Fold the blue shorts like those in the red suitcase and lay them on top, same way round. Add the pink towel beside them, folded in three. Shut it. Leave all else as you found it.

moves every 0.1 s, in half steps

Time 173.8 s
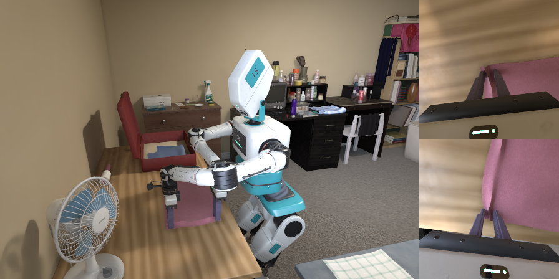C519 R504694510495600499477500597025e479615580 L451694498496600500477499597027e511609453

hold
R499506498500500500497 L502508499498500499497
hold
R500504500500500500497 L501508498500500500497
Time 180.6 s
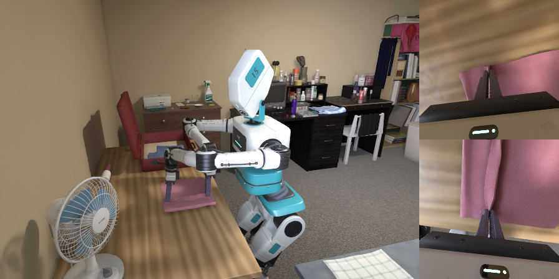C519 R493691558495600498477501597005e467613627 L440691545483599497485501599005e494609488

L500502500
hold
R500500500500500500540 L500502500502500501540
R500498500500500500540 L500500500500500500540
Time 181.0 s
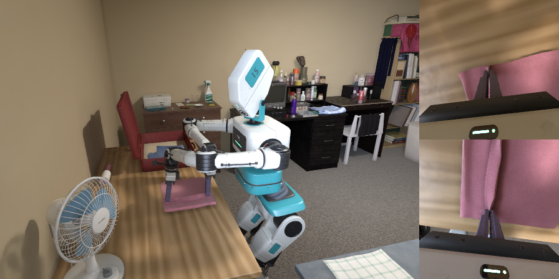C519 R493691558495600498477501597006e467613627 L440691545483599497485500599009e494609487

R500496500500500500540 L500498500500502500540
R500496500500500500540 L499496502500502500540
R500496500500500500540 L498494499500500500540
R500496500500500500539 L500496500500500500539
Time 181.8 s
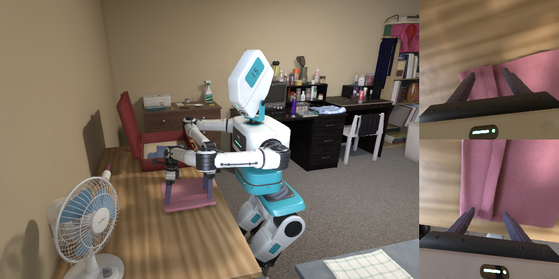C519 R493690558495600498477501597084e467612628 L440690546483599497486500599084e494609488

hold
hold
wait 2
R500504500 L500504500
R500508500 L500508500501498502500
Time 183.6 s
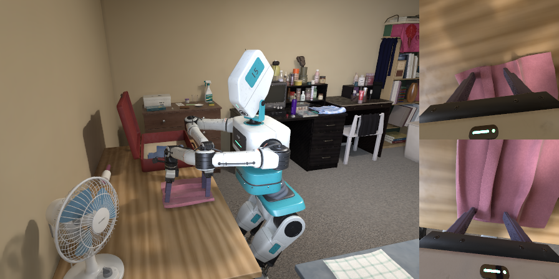C519 R490693568495600499477500597084e469613638 L438692556483598498485500599084e493612497

R496500515 L496500513e499494516
R497500510 L497500510
R499500504 L498500506
R499500502 L499500502
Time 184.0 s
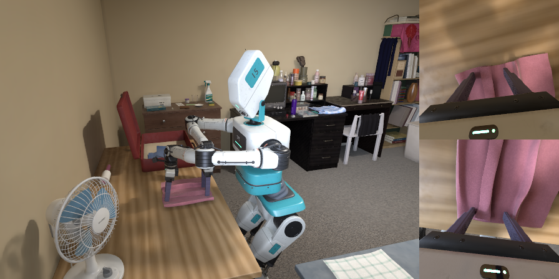C519 R490693570495600499477500597084e470613641 L437692558483598498485500599084e493611500

hold
hold
R502502494 L502502494
R504502487 L504502487
R504500478 L504500478
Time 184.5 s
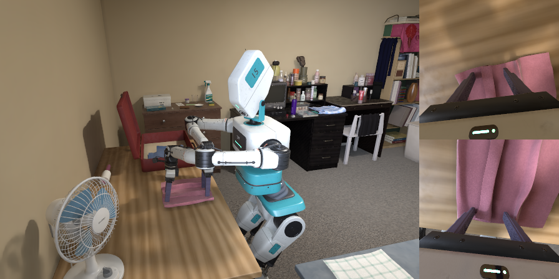C519 R490693569495600499477500597084e469613640 L438692556482598498485500599084e493611499

R506500471 L506500471
R508500465 L508500465
R510500459 L508500459
R510500457 L509500455
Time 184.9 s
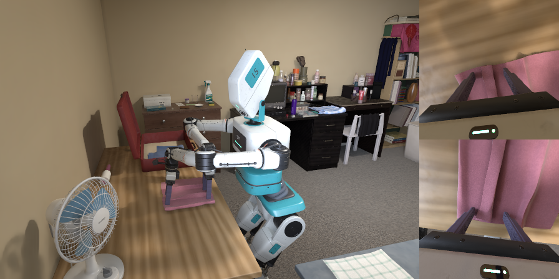C519 R492693561495600499477500597084e468614631 L439692549482598498485500599084e494610490

R510500457e495498453 L509500455
R511500455e495494451 L511500455
R511502455e497498451 L511500455
R508500457e501506454 L510502457e510492463
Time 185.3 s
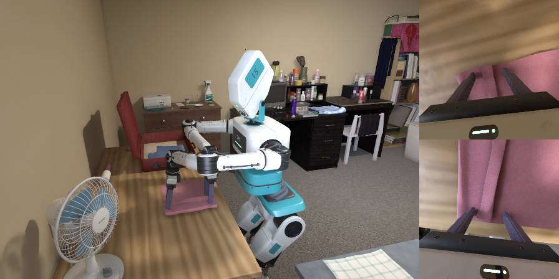C519 R494693551495600499477499597084e467614619 L442692539482598498485500599084e496609481

R508498457e502506457 L510500457e513488462
R510502457e502502455 L510500457
R511502455e504502457 L509502455
R508500457 L509500455
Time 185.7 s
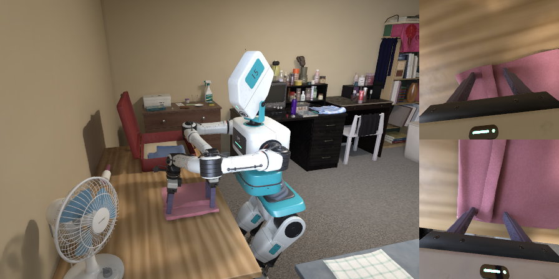C519 R496693541495600499477500597084e468614609 L444693529482598498485499599084e499608472

R510500457 L510500457
R509500463 L509502463
R507500469 L505500468
R505500476 L505500476e509492484
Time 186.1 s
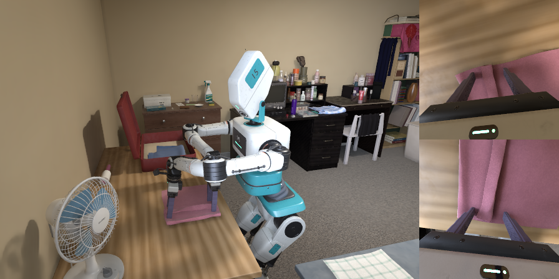C519 R498693533495600499477499597084e470615601 L446692521482598498485499599084e503608465

R504500485 L504500485
R502502492 L502500492
L501502498
hold
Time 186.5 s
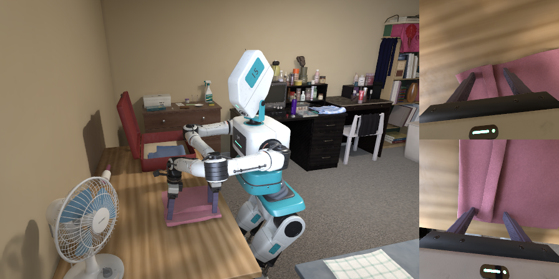C519 R499693531495600499477500597084e470615599 L446692519482598498485500599084e503607463

hold
R499494498 L500494500
R499488496 L501488498
R499482496 L502482494
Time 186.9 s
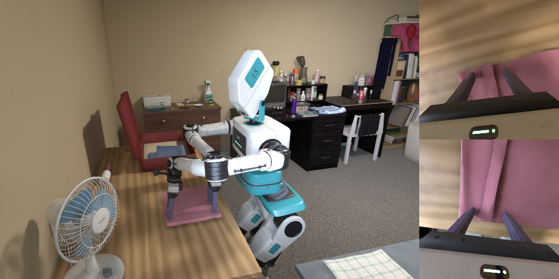C519 R499691530495600499477500597084e470614599 L446691518482598498485500599084e504606463

R498478493 L502478494
R497480495 L500480494
R499486496 L499486496
R499492498 L501494498
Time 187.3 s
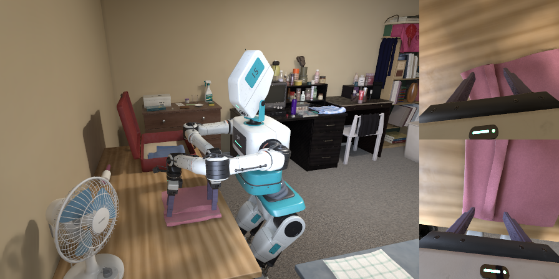C519 R498687529495600499477500597084e470612598 L447687517482598498485500599084e505605462

hold
hold
hold
R499500496500500500460 L501500496500498500460
R498500491500500500460 L502500492500498500460
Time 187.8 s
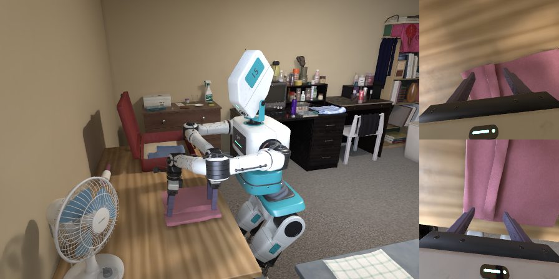C519 R498687529495600499477500597084e470612598 L447687517482598498484500599084e505604462

R498500485501500498460 L503500488500498500460
R497500482501500498460 L504500487500496500500
R497500480500500500460 L504500485500494500460
R497500480499500502460 L505500483498494499460
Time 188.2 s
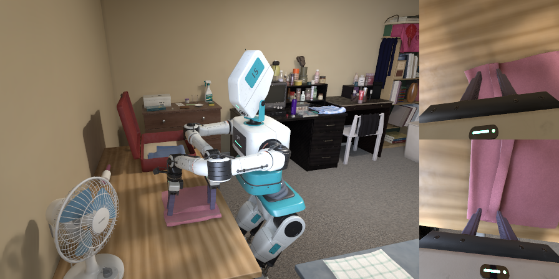C519 R497687525495600499477500597044e471612595 L448687514482598497481500598044e506604460

R495500480499500502460 L505500483498494499460
R495500480500500500460 L504500485500496500460
R495502480 L504504485501496498469
R497504482498500499469 L503508488
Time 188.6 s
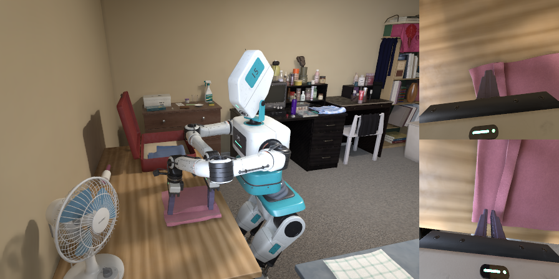C519 R497687520495600500477499597000e473612591 L449687510483599496478500597000e508604457

R497510489 L502514494500498500500
R499518496 L501516498
R501520498 L500516500
R500520500 L500516500
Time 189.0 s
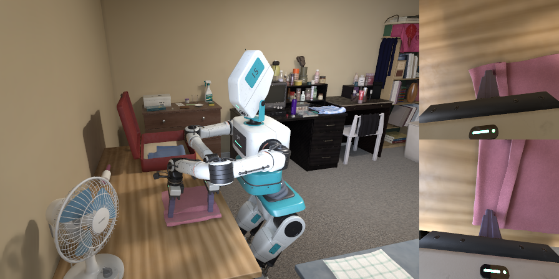C519 R496691519495600499477500597000e473614590 L449691510483598496477500597000e508606457

R500516500 L500512500e496496505
R500510500 L500508500e496496505
R500506500 L500504500
hold
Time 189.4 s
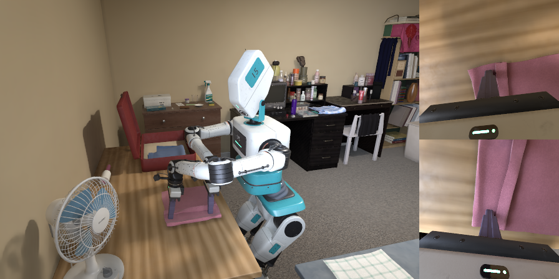C519 R496693519495600499477500597000e473615590 L449693510483598496477500597000e507606457

hold
hold
R497500512500500500540 L497500512500500500540
R495500524500500500540 L495500524500500500540
R493500531500500500540 L493500531500500500540
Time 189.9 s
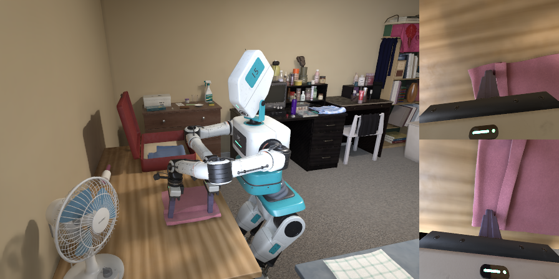C519 R496693522495600499477500597000e472615592 L448692512483598496477500597004e506606459

R493500533502500501540 L493500533500500500540
R491500533502500501540 L493502533500500500540
R491500531500500500540 L493502531500500500540
R496502522500500500540 L494500521500500500527
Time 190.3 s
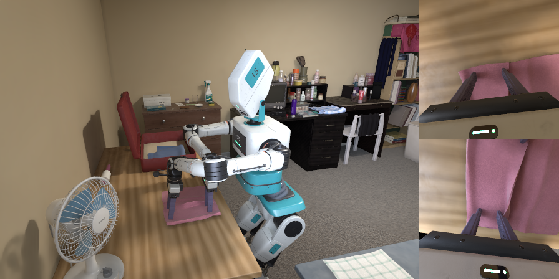C519 R494693529495600499477500597052e470615599 L447692519483598496477500597083e503607465

R499502512500500500540 L497500512
hold
R498500501
hold
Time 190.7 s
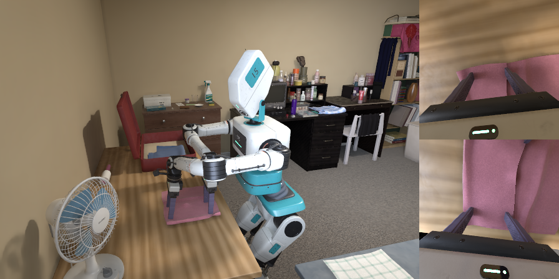C519 R494693530495600499477500597092e470615600 L446692521483599496477500597091e502607466

hold
R500496500 L500496500
R500490500 L500490500
R500484500 L500484500
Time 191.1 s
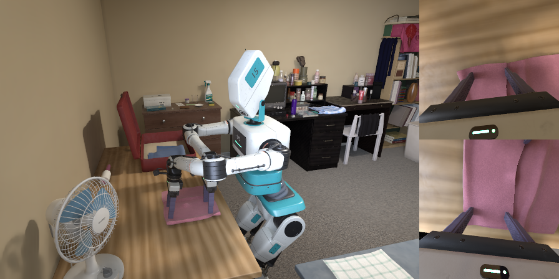C519 R494692530495600499477500597092e470614601 L446691521483598496477500597091e502607466

R500480500 L500480500
R500484500 L500482500
R500488500 L500488500
L500494500
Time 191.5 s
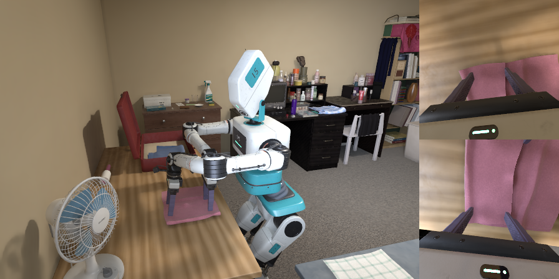C519 R494688531495600499477500597092e470612601 L446688521483598496477500597091e502605466

hold
hold
R498496516500500500460 L515494492501500498460
R493492533 L532488482
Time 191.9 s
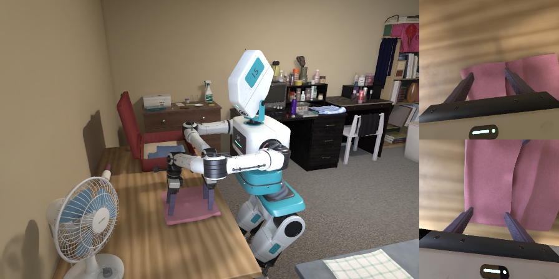C519 R493688532495600499477500597092e469612602 L448687520484599496477500597091e503605464

R486488550 L548480472501500496500e525478463
R482486563 L562476466502500492500
R480484569502500499500 L569474463502500492500
R482484570 L570474466500500492500
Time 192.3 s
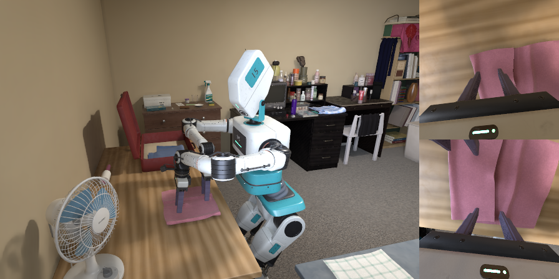C519 R490685545495600498477501597052e467610616 L460682513487599497477500597051e511601454

R480484569 L574478482500500492500
R480486571 L576484503500500492500
R482486572 L571490527e504488499
R480484569 L566498546502500494500e489486516
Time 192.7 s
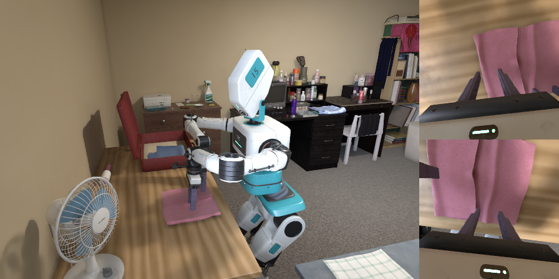C519 R485681561495600499477500597052e468608634 L477678514491600498477500597051e516598449

R473484567 L561502557
R463488562 L555504562501500496500
R452492551 L548504566
R439496539 L540504572501500496500
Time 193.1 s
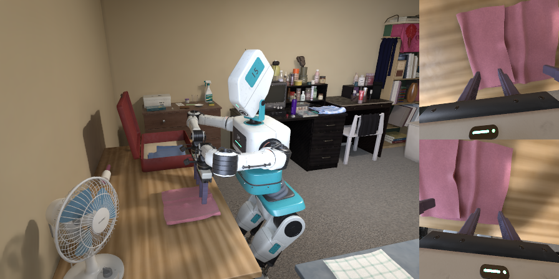C519 R477678574495600499477500597052e473607650 L489679527493600499477500597051e510597456

R430500526 L526508576
R429502515 L513510579
R427502508 L502508580e463500577
R426504506 L493508581
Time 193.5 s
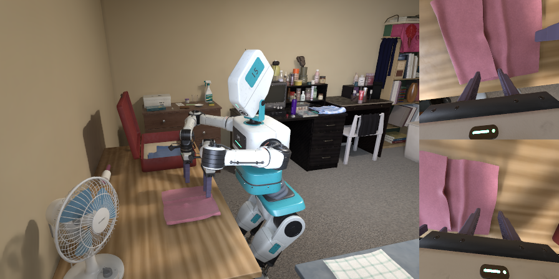C519 R461678578496600499477500597052e474608653 L492681545495600498477500597051e500597473

R425506499 L491508581
R429508488 L491510581
R434512475 L490510580
R438516463 L490510580
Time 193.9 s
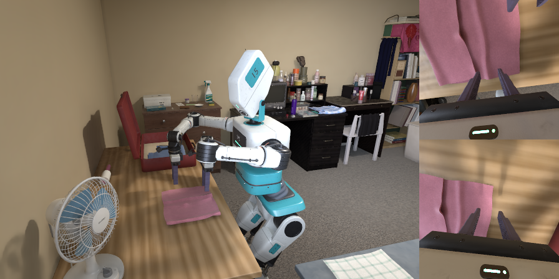C519 R445680576496600499477500597052e472610647 L490683563495600498477500597051e495599490

R442522456 L490514578e492508579
R450524457 L491518574
R466528472 L492520558
R483530487 L491522537
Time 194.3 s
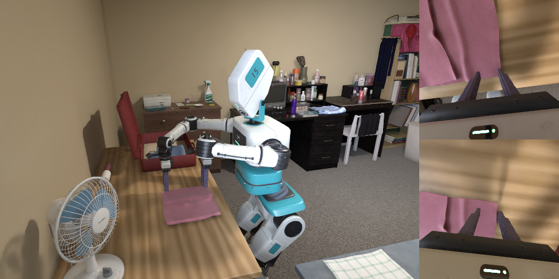C519 R435686567496600500477499597052e469612636 L488686578495600498477501597051e493603506

R495520495 L494514519
hold
hold
hold
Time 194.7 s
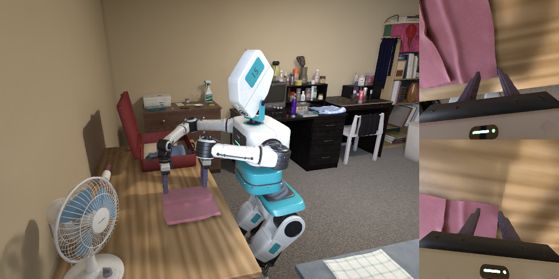C519 R434688567495600500477499597052e468614635 L487688581495600499477500597051e493604509

hold
R500502500 L500502500
R500504500 L500504500
R500508500 L500508500
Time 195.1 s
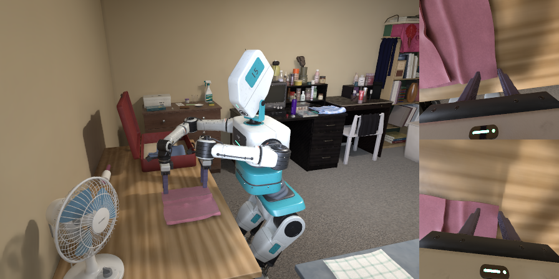C519 R434689567495600499477500597052e469614635 L487689581495600499477500597051e493604508

R500510500 L500510500
R500510500 L498510499
R500510500 L498510499
R500510500 L500510500
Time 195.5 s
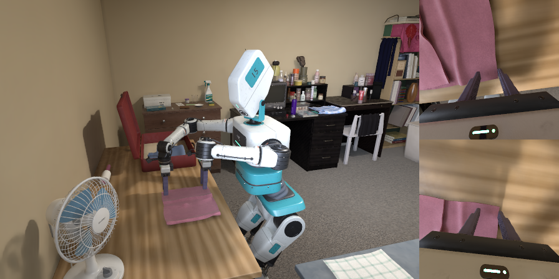C519 R434691567495600499477500597052e468615635 L487691581495600499477500597051e493605509

R500510500 L500510500
R500510500498500501500 L500510500
R500510500 L500510500
R499510502 L500510500
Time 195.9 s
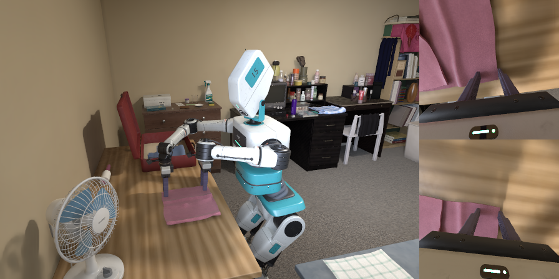C519 R434693567495600498477500597052e469616636 L487693581495600499477500597051e493607509

R499510502 L500510500
R500508500 L500508500
R500506500 L500506500
R500500500 L500500500
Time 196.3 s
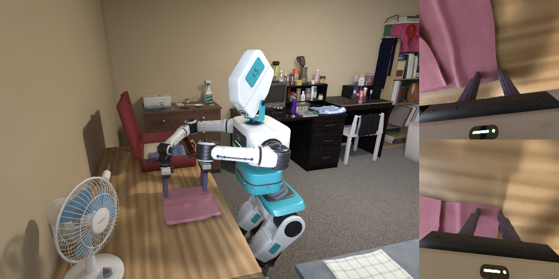C519 R434694567495600498477500597052e469617636 L487694581495600499477500597051e493607509

hold
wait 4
R500502500500500500497 L500502500500500500497
R500504500 L500504500
R500506500
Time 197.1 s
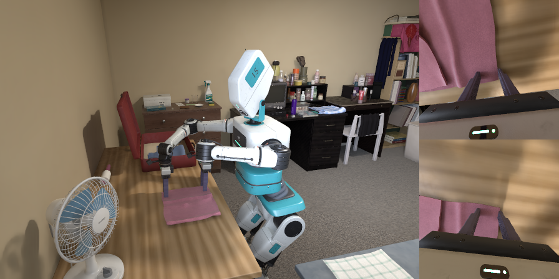C519 R434694567495600498477500597050e469617636 L487694581495600499477500597051e493607509

L500504500
R500506500500500500497 L500506500500500500497
hold
R499506502500500500497 L500504500501500498497
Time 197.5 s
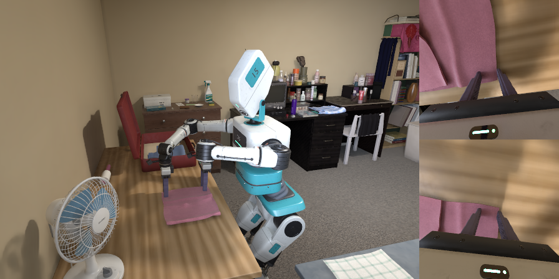C519 R434694567494600498477501597044e469617636 L487694581495600498477500597043e493607509

hold
R499506502501500498497 L499504502500498500497
hold
R500506500502500501497 L500504500502500501497
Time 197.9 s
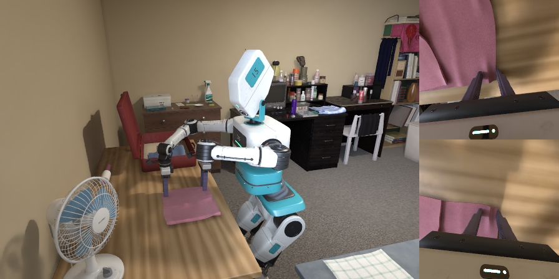C519 R434694567495600498477501597038e469617635 L487694581495600498477501597038e493608510

hold
R500506500500500500497 L498502499500500500497
hold
R499506502500500500497 L499504502500500500497
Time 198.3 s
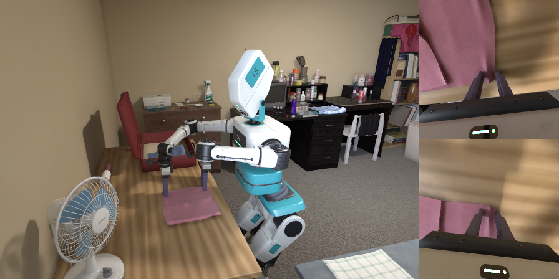C519 R434694567495600498477500597033e469617635 L487694581495600498477500597032e493607509

hold
R499506502500500500497 L500502500500500500497
hold
R500506500500500500497 L499504502502500501497
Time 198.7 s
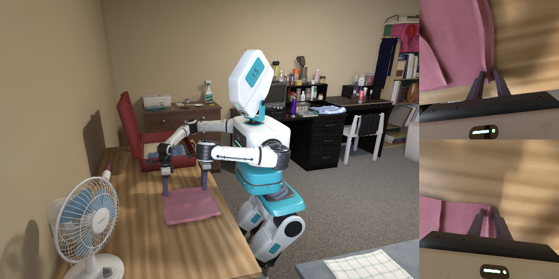C519 R434694567495600498477501597027e469617635 L487694581495600498477500597026e493607509

hold
R499508502500500500497 L500504500500500500497
hold
R499506502502500501497 L499502502500500500497
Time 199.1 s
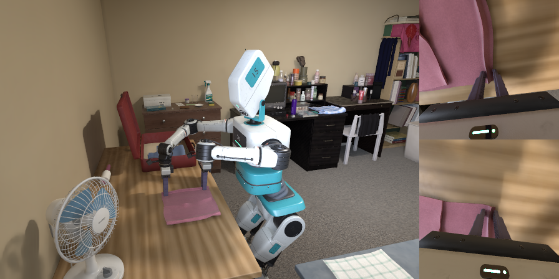C519 R434694567495600498477501597022e469617636 L487694581495600498477500597021e493607509

hold
R499506502500500500497 L498504499500500500497
hold
R499508502500500500497 L500504500500500500497
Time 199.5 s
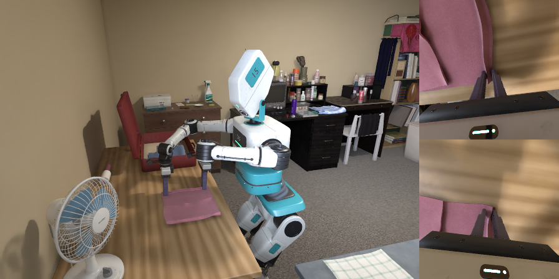C519 R434694567494600498477501597017e469617636 L487694581495600498477501597015e493607509

hold
R499506502501500498497 L499504502502500501497
hold
R500506500502500501497 L498504501501500498497
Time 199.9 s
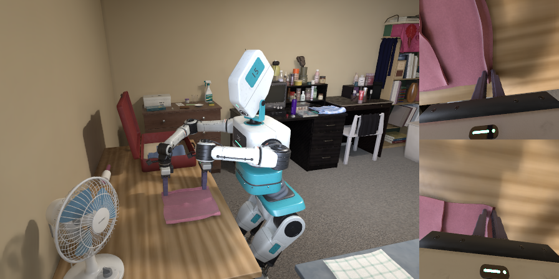C519 R434694567495600498477501597013e469617635 L487694581495600499477500597011e493607509

hold
R499506502500500500497 L499504502500500500497
hold
R499506502500500500497 L499504502502500501497
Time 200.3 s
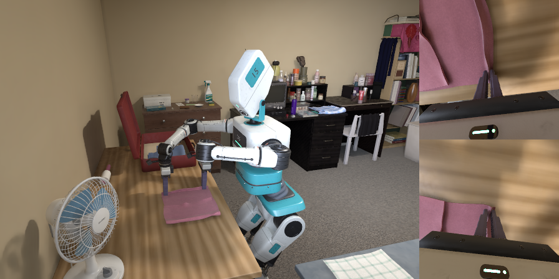C519 R434694567495600498477500597007e469617635 L487694581495600498477500597005e493608509

L499506502
R500506500500500500497 L499506502500500500500
hold
L499504502
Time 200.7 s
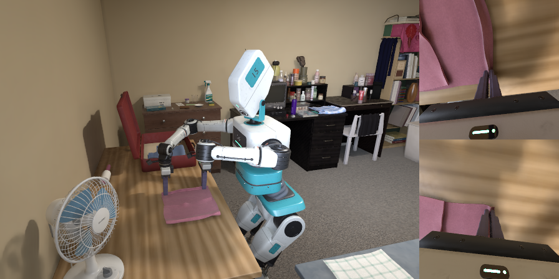C519 R434694567495600498477500597005e469617636 L487694581495600498477500597005e493608509

L500504500502500501507
hold
R500506500500500500507 L499506502500500500500
hold
